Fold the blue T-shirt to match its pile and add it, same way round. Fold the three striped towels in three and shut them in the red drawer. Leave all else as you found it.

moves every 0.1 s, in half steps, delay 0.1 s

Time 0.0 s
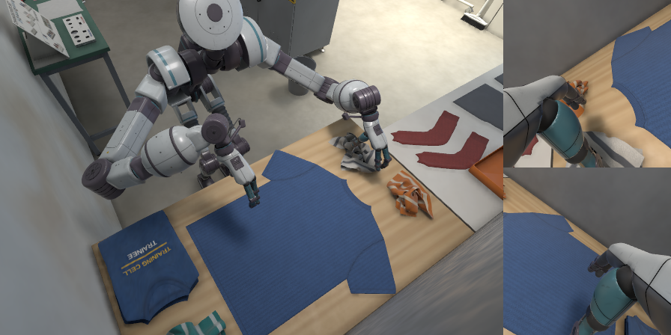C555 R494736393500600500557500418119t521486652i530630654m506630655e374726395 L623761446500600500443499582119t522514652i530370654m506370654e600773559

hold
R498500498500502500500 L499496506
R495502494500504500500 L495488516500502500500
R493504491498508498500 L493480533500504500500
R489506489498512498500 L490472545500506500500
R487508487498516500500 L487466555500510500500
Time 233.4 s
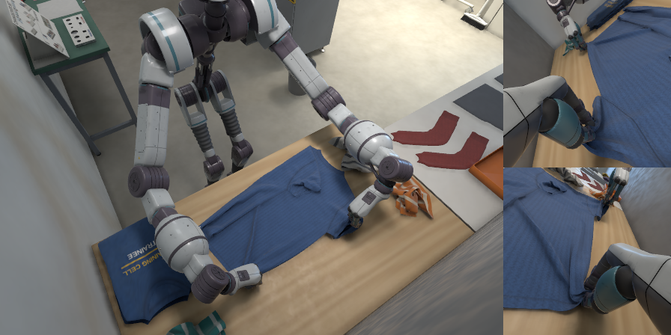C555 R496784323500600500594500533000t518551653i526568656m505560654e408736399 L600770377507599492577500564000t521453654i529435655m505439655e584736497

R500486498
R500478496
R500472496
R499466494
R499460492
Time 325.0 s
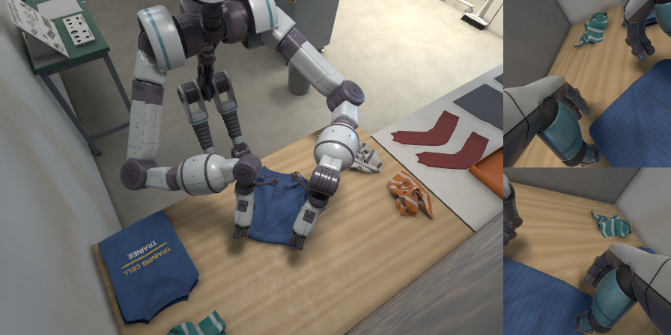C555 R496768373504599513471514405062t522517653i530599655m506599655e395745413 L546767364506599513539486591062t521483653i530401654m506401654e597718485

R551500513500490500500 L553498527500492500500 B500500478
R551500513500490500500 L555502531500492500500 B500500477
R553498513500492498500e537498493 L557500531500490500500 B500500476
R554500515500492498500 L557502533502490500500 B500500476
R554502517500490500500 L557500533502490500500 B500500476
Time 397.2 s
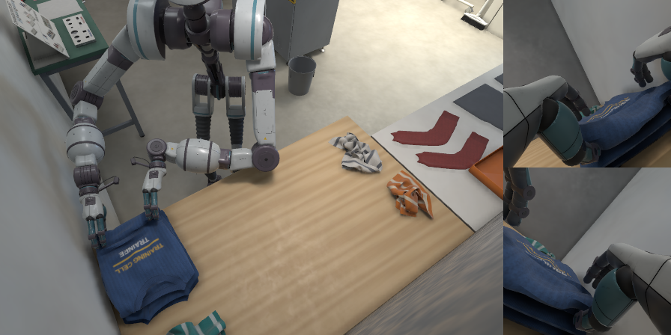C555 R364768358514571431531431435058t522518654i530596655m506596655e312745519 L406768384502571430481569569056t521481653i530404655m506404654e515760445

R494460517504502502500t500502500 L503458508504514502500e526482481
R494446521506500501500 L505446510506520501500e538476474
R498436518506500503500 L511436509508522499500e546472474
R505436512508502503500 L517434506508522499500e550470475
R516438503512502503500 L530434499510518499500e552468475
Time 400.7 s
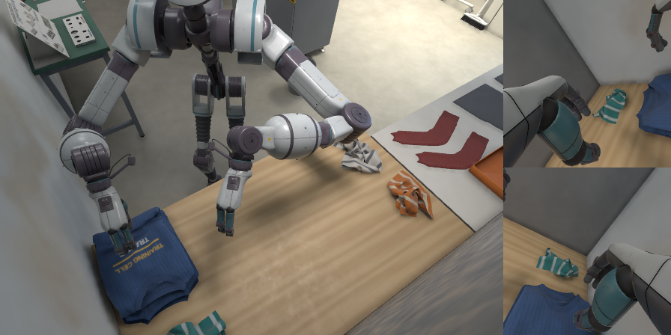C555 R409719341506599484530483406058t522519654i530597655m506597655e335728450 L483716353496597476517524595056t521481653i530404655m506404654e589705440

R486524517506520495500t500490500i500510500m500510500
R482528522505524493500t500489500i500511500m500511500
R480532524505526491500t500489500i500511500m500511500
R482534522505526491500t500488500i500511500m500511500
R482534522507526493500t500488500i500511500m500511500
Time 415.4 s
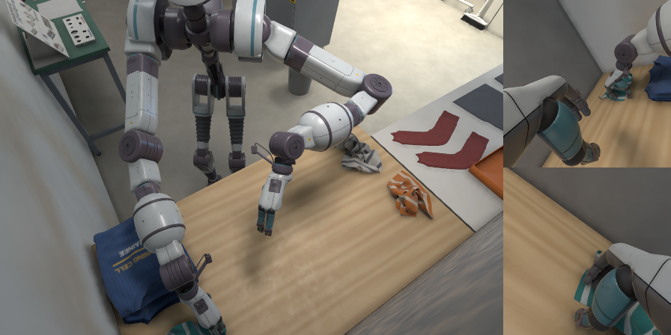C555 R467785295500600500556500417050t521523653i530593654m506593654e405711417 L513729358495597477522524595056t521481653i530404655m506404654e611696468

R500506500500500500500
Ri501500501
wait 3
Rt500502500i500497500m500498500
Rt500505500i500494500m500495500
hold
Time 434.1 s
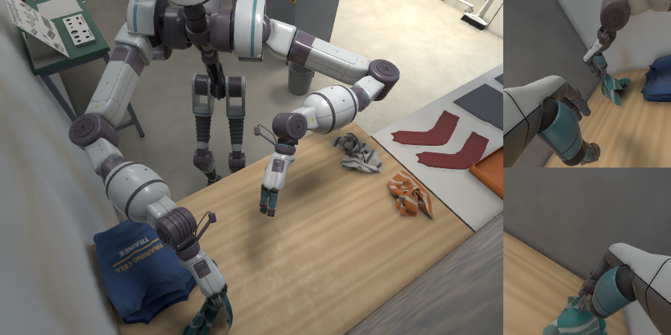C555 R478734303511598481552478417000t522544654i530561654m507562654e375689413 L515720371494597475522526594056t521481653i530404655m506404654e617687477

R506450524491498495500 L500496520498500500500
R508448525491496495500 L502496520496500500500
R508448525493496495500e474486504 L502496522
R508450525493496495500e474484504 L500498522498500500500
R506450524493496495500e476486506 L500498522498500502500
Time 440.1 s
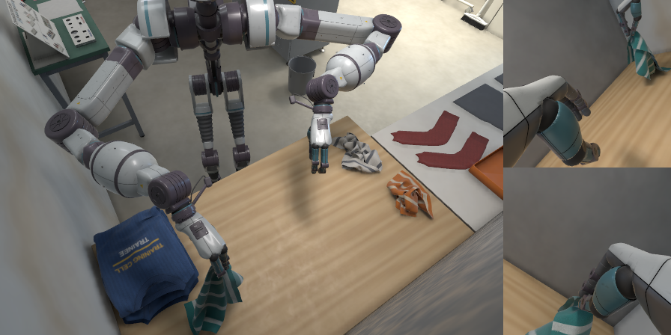C555 R481709315521593469552462424000t522544654i530561654m507561653e359684413 L557719409501595469497531595056t521481653i530404655m506404654e632679537

R414498486500510500500 B496502525
R416502486500510500500 B495502526
R416502486500510502500 B495502526
R416498486500510502500 B496503526
R414498484500510500500e448490527 B496503525
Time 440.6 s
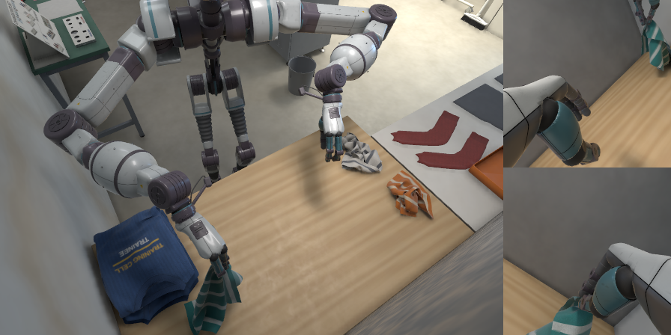C555 R481708315521593469553462424000t522544654i530561654m507561653e358684413 L570719421504595469488531594056t521481653i530404655m506404654e633679555

R416502484502510500500e448490527 B496502525
R416500486500510500500e448492527 B495502525
R416500486500510500500 B496502525
R418500485500510500500 B496502525
R422498485500510500500 B496502524
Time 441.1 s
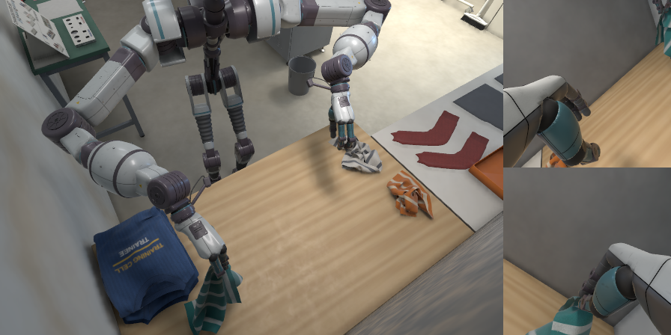C555 R480708315522593469553462424000t522544654i530561654m507561653e358682413 L581719434506595470479531593056t521481653i530404655m506404654e632679574

R422502485502510500500 B496502524
R424500487500510500500e456490524 B496502523
R426500487500510500500e456488524 B496502522
R427500489500508500500e458490524 B496502521
R431498488500508500500e460492524 B496502521
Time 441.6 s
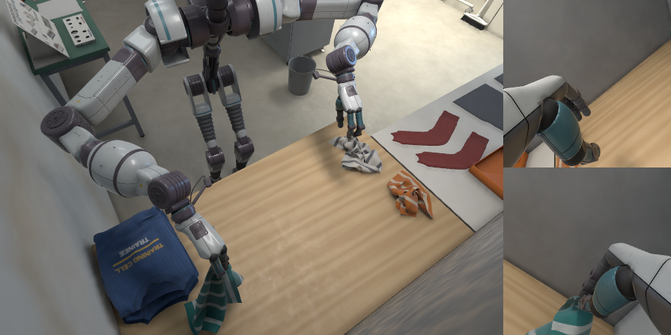C555 R481709315522593469552462424000t522544654i530561654m507561653e358681413 L591719447509595471471531591056t521481653i530404655m506404654e629679591

R435500488500508500500 B497502521
R437502488500508502500 B497502519
R441500487500508502500 B497502518
R445500489500508500500 B497502517
R447500491500506500500 B497501517
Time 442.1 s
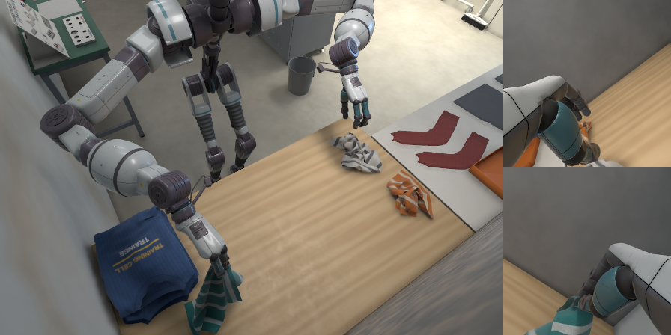C555 R481709315521593469553463424000t522544654i530561654m507561653e358679413 L598719458511595471465531589056t521481653i530404655m506404654e626679605

R449500491500506500500 B497501515
R453500490500506500500 B498501514
R459500492500504500500 B498501512
R463500493500504500500 B498501512
R467500493500504500500 B498501510
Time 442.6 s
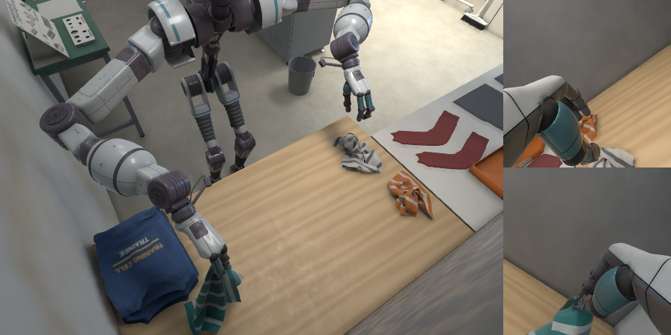C555 R481708315521593469553462424000t522544654i530561654m507561653e358678413 L603719468512595472460531586056t521481653i530404655m506404654e622679616

R471500495500504500500e483490510 B499501509
R473498494 B499501507
R480500496500502500500 B499501506
R486500497 B499501505
R490500497500502500500 B499500504
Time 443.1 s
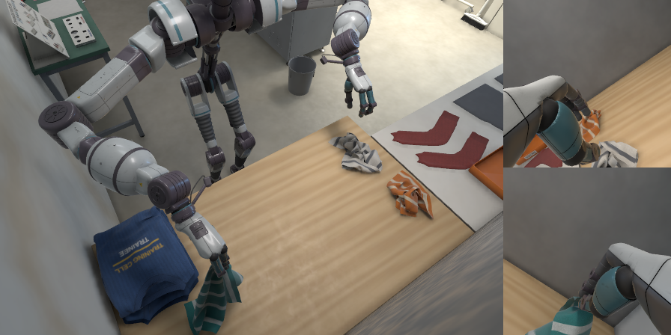C555 R481708315522593469553462424000t522544654i530561654m507561653e358676414 L605719473513595472458531585056t521481653i530404655m506404654e620679622

R492500499
hold
hold
hold
hold
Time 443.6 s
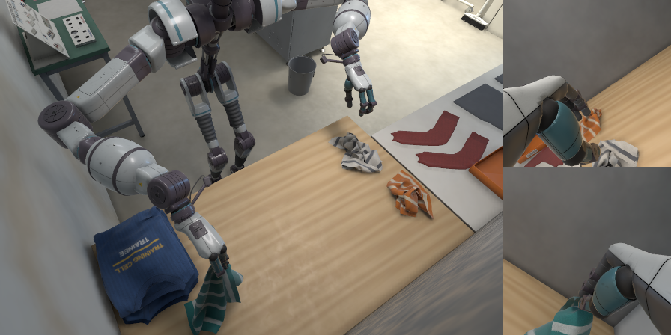C555 R481708315522593469553462424000t522544654i530561654m507561653e358676414 L605719474514595473457531585056t521481653i530404655m506404654e620679623

hold
hold
hold
hold
hold
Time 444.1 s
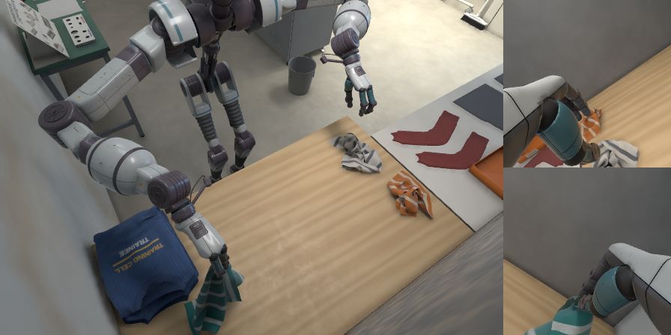C555 R481708315521593469553462424000t522544654i530561654m507561653e358676414 L606719474514595473457531585056t521481653i530404655m506404654e620679623

hold
hold
hold
hold
hold
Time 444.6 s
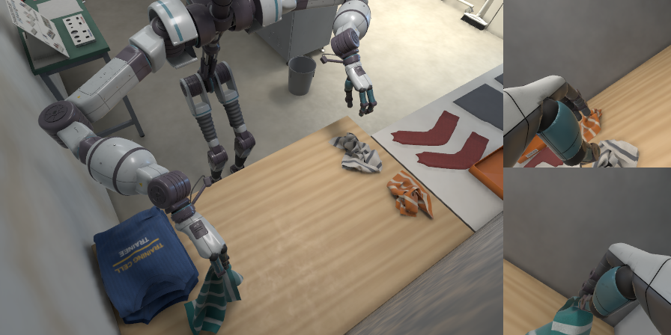C555 R481708315521593469553462424000t522544654i530561654m507561653e358676414 L606719474514595473457531585056t521481653i530404655m506404654e620679623

hold
hold
hold
hold
hold
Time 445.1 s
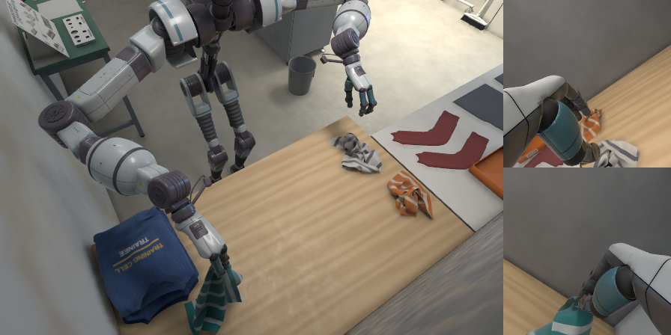C555 R481708315521593469553462424000t522544654i530561654m507561653e358676414 L606719474514595473457531585056t521481653i530404655m506404654e620679623

hold
hold
hold
hold
hold
hold
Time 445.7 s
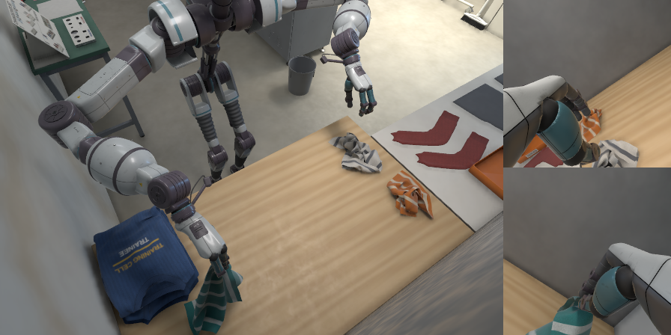C555 R481708315521593469553462424000t522544654i530561654m507561653e358676414 L606719474514595473457531585056t521481653i530404655m506404654e620679623

hold
hold
hold
R507496507500498500500 L499500494500502500500
R515490515500494500500 L499500488498506500500
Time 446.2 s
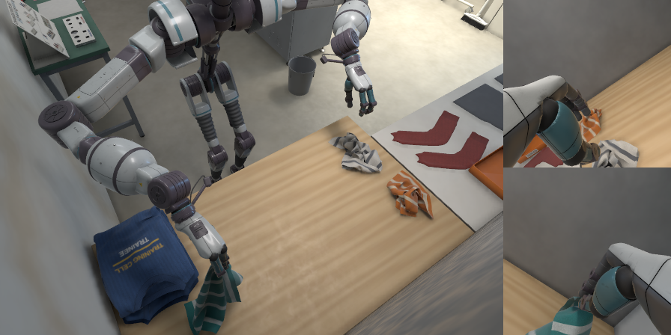C555 R481708315521593469553462424000t522544654i530561654m507561653e358676414 L606719474514595473457531585056t521481653i530404655m506404654e620679623

R524482524500490500500 L498500482498510500500
R531478533498488498500 L498500478498514498500
R538476541498486498500 L495500472496516498500
R542474542500484498500 L495500470496518498500
R544474544500484498500 L495500470496518498500
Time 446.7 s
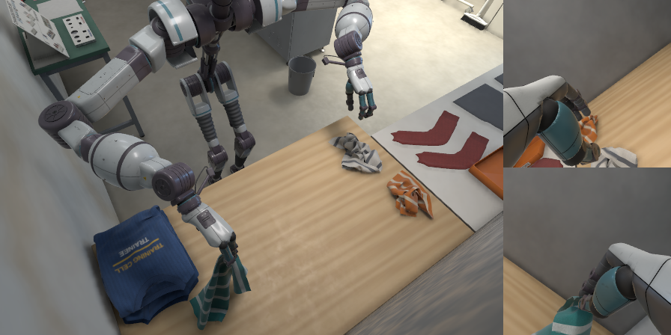C555 R488704322525592470559461429000t522544654i530561654m507561653e359676413 L605719469512595470466533588056t521481653i530404655m506404654e621682620

R542476546500484498500 L493498469496518498500
R543478548500484498500 L493498470496518500500
R545478548500484498500e509492493 L493500470496518500500
R545484548500482500500e509494493 L493500470496518498500
R545486548500482498500e511496493 L493500470496518498500
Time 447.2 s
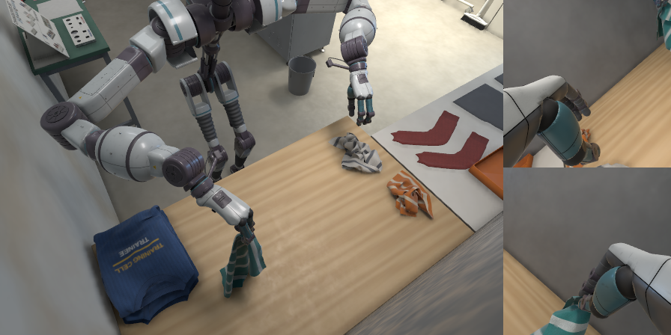C555 R499698335530592473568460439000t521544654i530561654m507561653e361675412 L603718460507594465482535592056t521481653i530404655m506404654e622686615

R543488548500482498500 L493500469494518501500
R543490548500482498500 L491502471494518501500
R543490550500482498500 L491502471496518500500
R543490550500482498500 L491500471496518500500
R543490550500482498500 L491502471496518502500
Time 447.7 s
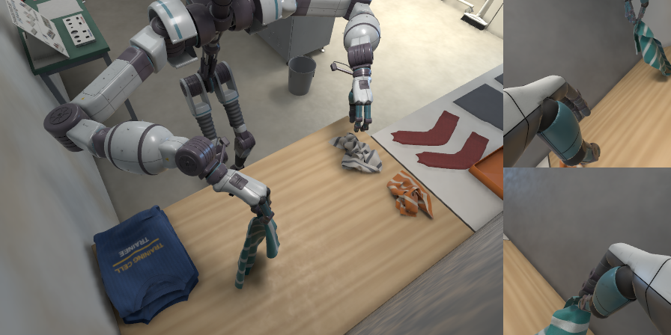C555 R511695348535591478577459451000t521544654i530561654m507561653e365675410 L600719452501592461497539592056t521481653i530404655m506404654e623690609

R543492550500482498500 L489504473496518502500
R543492552500482500500e519496488 L489504473494518501500
R541494552500482500500e521494488 L491502473494518501500
R541492552500482498500 L489504473496518500500
R541494552500482498500 L489504473496516500500
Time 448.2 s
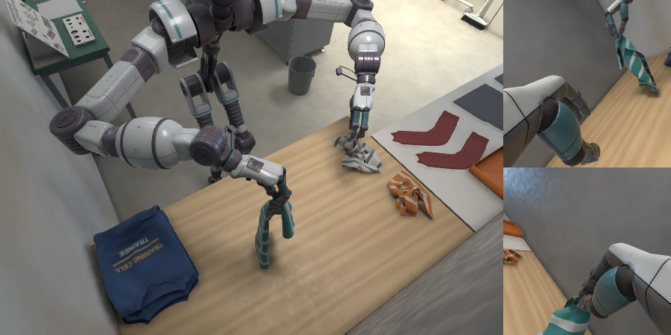C555 R522692362539591483583458464000t521544654i530561654m507561653e370675407 L597719445494590458512543590056t521481653i530404655m506404654e624694602

R541496552500482498500 L487506473496516500500
R541496550502482498500 L489504473496516500500
R539496549500484498500 L490504475496516502500
R532498543500486498500 L490506479498514502500e502510474
R525500536500488500500 L493504485498512500500
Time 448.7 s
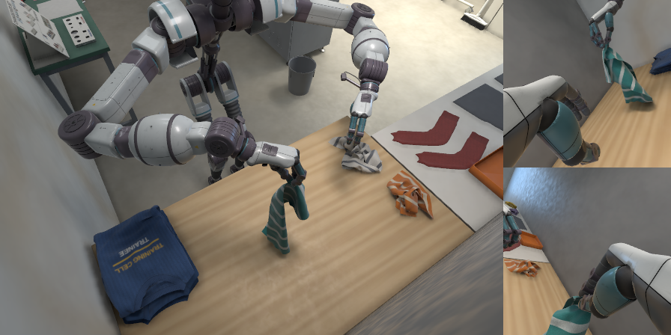C555 R533691376542590489587456478000t521544654i530561654m507561653e377677404 L594720437487589456525546585056t521481653i530404655m506404654e625698594

R518498524500492500500 L493500489498508500500
R509500513 L497502494498504500500
R502498504502498498500
hold
hold
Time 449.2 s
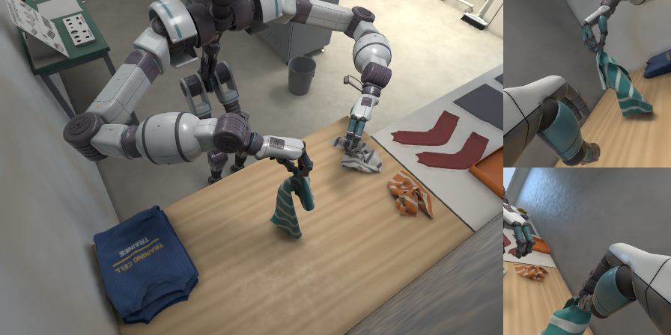C555 R537691382543590492588456483000t521544654i530561654m507561653e380677403 L593721435484588456531547583056t521481653i530404655m506404654e625700591

hold
hold
hold
hold
hold
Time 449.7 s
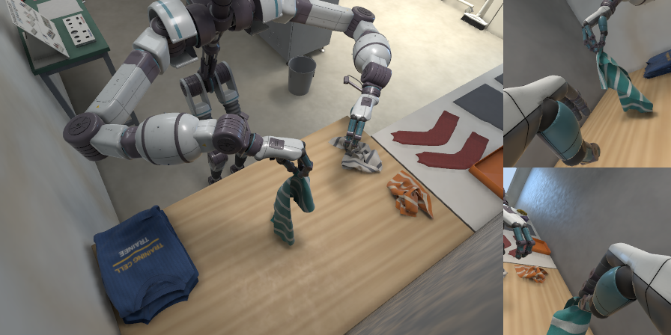C555 R537691381544590492588456484000t521544654i530561654m507561653e380677403 L593721435484588456531547583056t521481653i530404655m506404654e625700591

hold
hold
hold
hold
hold
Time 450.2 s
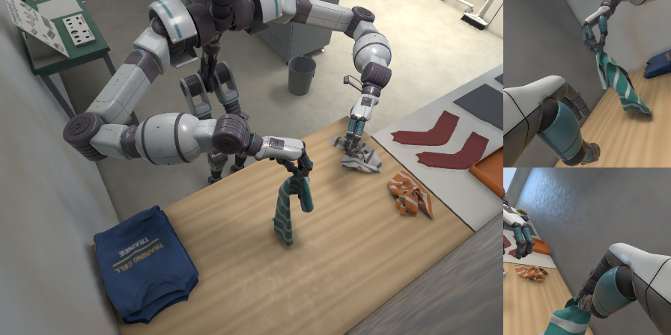C555 R537691381544590492588456484000t521544654i530561654m507561653e380677403 L593721435484588456531547583056t521481653i530404655m506404654e625700591

hold
hold
hold
hold
hold
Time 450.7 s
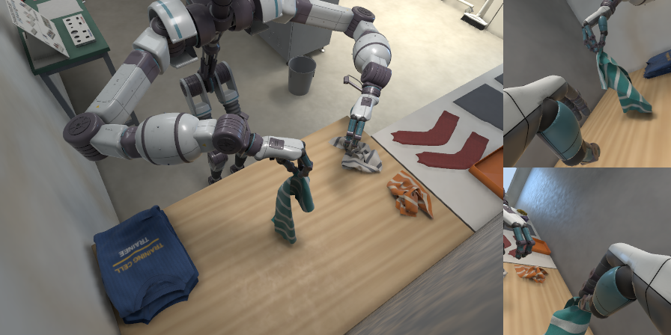C555 R537691381544590492588456484000t521544654i530561654m507561653e380677403 L593721435484588456531547583056t521481653i530404655m506404654e625700591

hold
hold
hold
hold
hold
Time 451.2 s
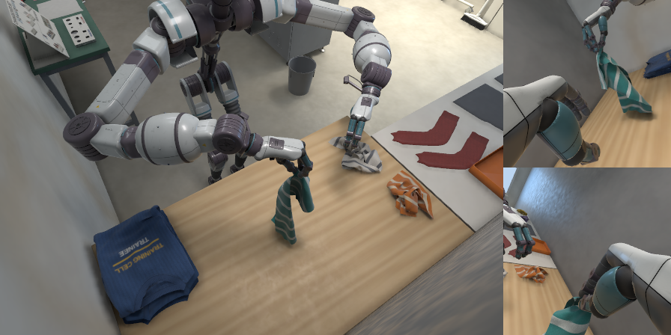C555 R537691381544590492588456484000t521544654i530561654m507561653e380677403 L593721435484588456531547583056t521481653i530404655m506404654e625700591

hold
hold
hold
hold
hold
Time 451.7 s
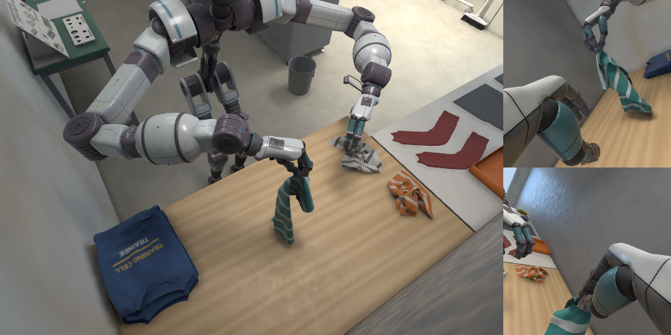C555 R537691381544590492588456484000t521544654i530561654m507561653e380677403 L593721435484588456531547583056t521481653i530404655m506404654e625700591

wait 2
L493500495498498502500t500498500i500503500m500502500
L489500491495494507500t500495500i500505500m500504500
L482502484491490511500m500504500
L478504480489488513500t500496500m500504500
L474504476487486515500t500495499i500504499m500501500
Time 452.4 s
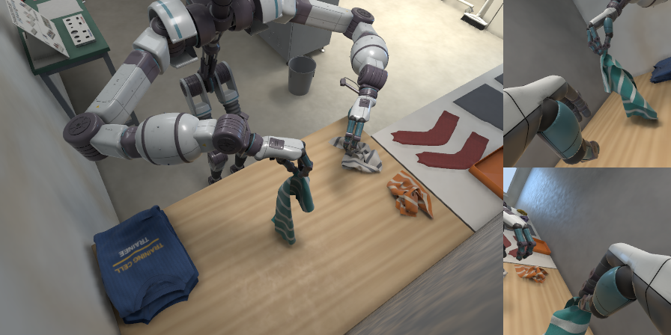C555 R537691381544590492588456484000t521544654i530561654m507561653e380677403 L590721432481585451524552582048t522476653i530409655m506408654e625701591

L471502473486484517500t500501500i500501500
L467504473486482517500t500499500i500501500m500501500
L467504471484482518500t500501501i500498501
L467504471484484518500i500499500m500501500
L467506471484484518500
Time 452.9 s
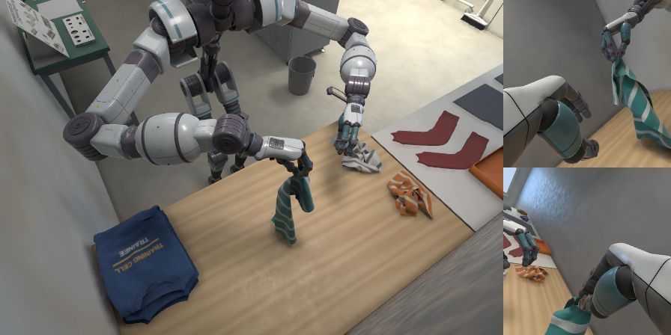C555 R537691381544590492588456484000t521544654i530561654m507561653e380677403 L582721424477575438502564576045t522475653i530410655m506410654e621712588

L469506471484482518500
L469506471484482518500
L469504469484482518500
L467506469486482517500
L469508469486482517500
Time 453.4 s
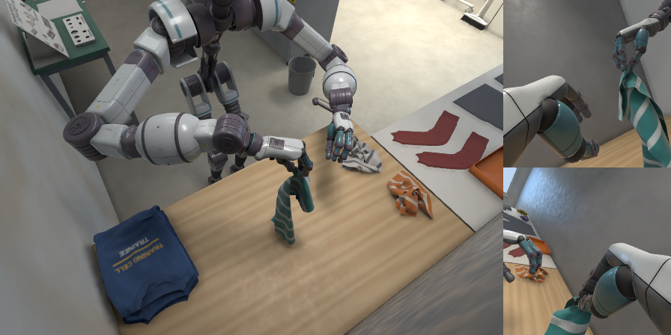C555 R537691381544590492588456484000t521544654i530561654m507561653e380677403 L574722416475561425480573566045t522475653i530410655m506410654e603742581

L469506469486482517500
L469506469486484521500
L471506469488486523500
L471508469488488523500
L471508469488488523500
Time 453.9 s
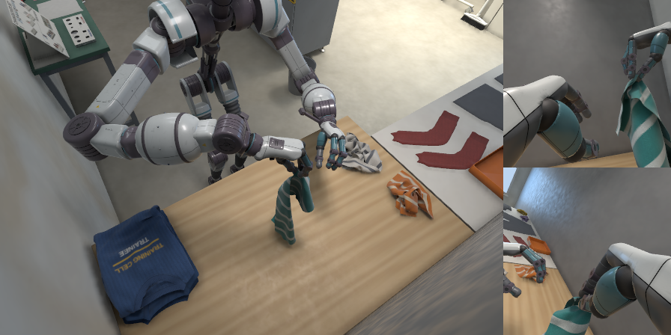C555 R537691381544590492588456484000t521544654i530561654m507561653e380677403 L566723408476547415457573553045t522475653i530410655m506410654e573768570

L471510469488488523500
L469508467490488523500
L471510467490488523500
L471508467488488525500
L471510467488486525500e367518452
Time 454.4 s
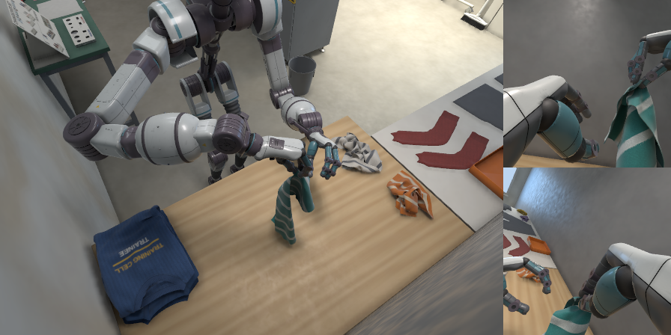C555 R537691381544590492588456484000t521544654i530561654m507561653e380677403 L559725399476533409437566541045t522475653i530410655m506410654e541781558

L469510467490488523500e378508457
L473508470490488521500e396502461
L478508474490490519500e411496468
L482508480493492515500e429496474
L487502485495494513500e450494481
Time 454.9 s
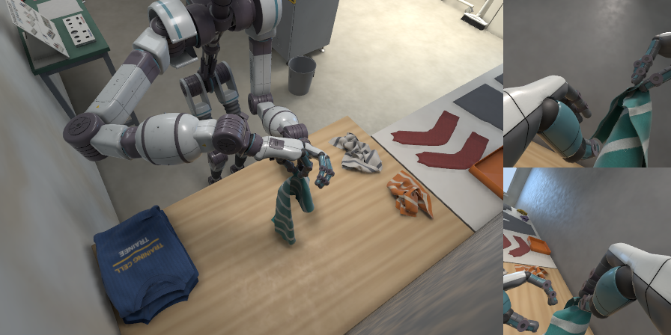C555 R537691381544590492588456484000t521544654i530561654m507561653e380677403 L552727392479520404421555528045t522475653i530410655m506410654e513783548

L493504493e471496491
Le487498495
L500500500
hold
hold
hold
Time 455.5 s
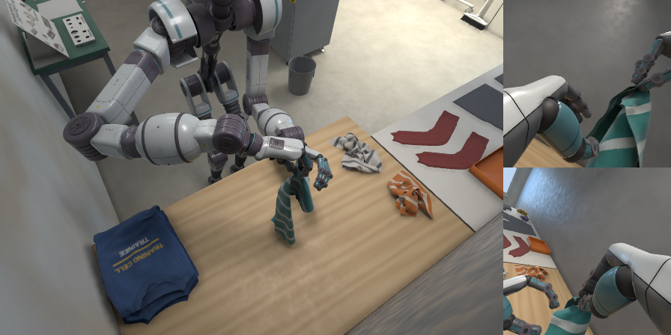C555 R537691381544590492588456484000t521544654i530561654m507561653e380677403 L551727390481518403419552526045t522475653i530410655m506410654e506782545

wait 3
L501498494
L503498490e513500493
L505498484e521498490
L506498479e521496486
L508492475e524494480
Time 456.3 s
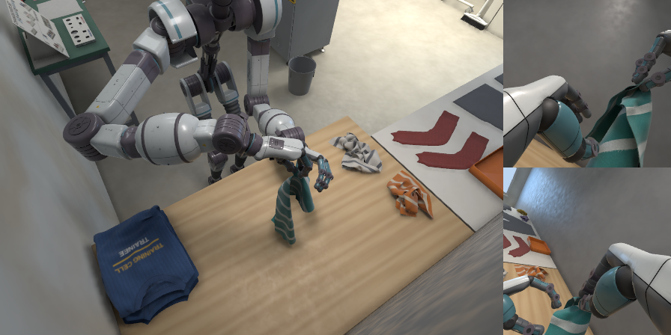C555 R537691381544590492588456484000t521544654i530561654m507561653e380677403 L552727388481518403419552526045t522475653i530410655m506410654e508782544

L508496473e526496480
L506496475e524496482
L506494477e520494482
L504496482e517494486
L503496488e513496491
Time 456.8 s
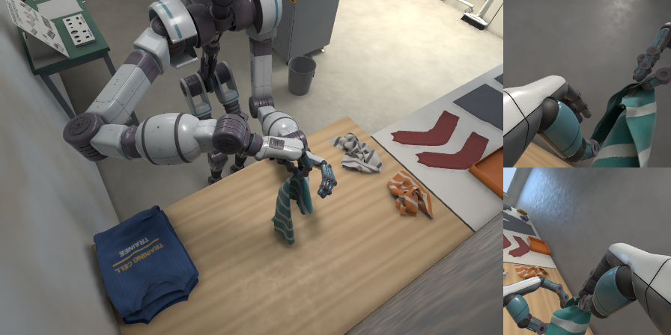C555 R537691381544590492588456484000t521544654i530561654m507561653e380677403 L553726381481518403419552526045t522475653i530410655m506410654e514780539

L501498494e508500495
hold
hold
hold
hold
